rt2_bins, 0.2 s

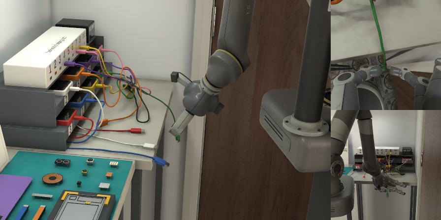R 386 321 791, 44 35 -83, 82 -53 21, 18, tips 0 -22 157, 30 124 157, 0 20 160, -30 124 157. Base. Camera -944 607 1415, 90 -17 -39, -17 -99 4

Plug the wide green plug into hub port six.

0 129 133 123 132 128 126 223 128 128 128 128 128 128 128 128 128 128 128 128 128 128 128
